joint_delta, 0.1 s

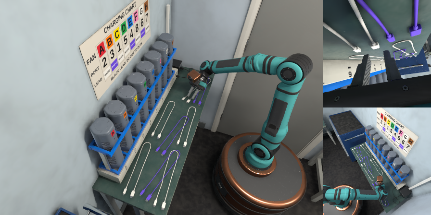R joints 19 5 120 54 77 -124, 629 -13 818, 12 80 -59, -99 15 0, 26. Camera 308 947 1833, 33 -57 -75, -87 -50 0

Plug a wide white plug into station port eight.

R488510507506487489500
